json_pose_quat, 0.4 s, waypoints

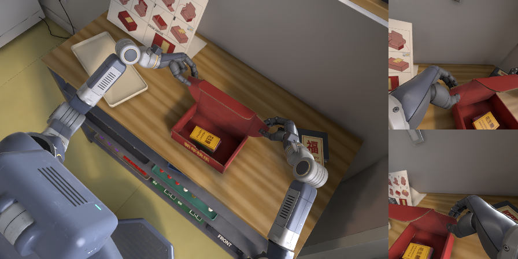R 645 -130 996, -5 76 -65, 100 7 0, 16, tips 15 31 125, 23 62 125, 6 62 125, -10 40 66, -21 39 59. L 623 171 996, 6 -77 -64, -100 -8 0, 16, tips 15 -31 124, 24 -63 125, 6 -62 125, -10 -40 66, -21 -39 59. Base. Camera 104 -196 1889, 38 23 -89, 65 -76 8
{"right": {"position": [0.645, -0.130, 0.996], "rotation": [0.307, -0.619, -0.663, -0.288], "gripper": 0.016, "thumb": [0.015, 0.031, 0.125], "index": [0.023, 0.062, 0.125], "middle": [0.006, 0.062, 0.125], "ring": [-0.010, 0.040, 0.066], "little": [-0.021, 0.039, 0.059]}, "left": {"position": [0.623, 0.171, 0.996], "rotation": [0.289, 0.664, -0.615, 0.310], "gripper": 0.016, "thumb": [0.015, -0.031, 0.124], "index": [0.024, -0.063, 0.125], "middle": [0.006, -0.062, 0.125], "ring": [-0.010, -0.040, 0.066], "little": [-0.021, -0.039, 0.059]}, "base": [0.000, 0.000, 0.000]}

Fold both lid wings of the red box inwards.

{"right": {"gripper": 0.003, "thumb": [0.015, 0.039, 0.124], "index": [0.023, 0.056, 0.125], "middle": [0.006, 0.055, 0.125], "ring": [-0.010, 0.040, 0.067]}, "left": {"gripper": 0.004, "thumb": [0.015, -0.038, 0.124], "index": [0.024, -0.056, 0.125], "middle": [0.006, -0.055, 0.125]}}
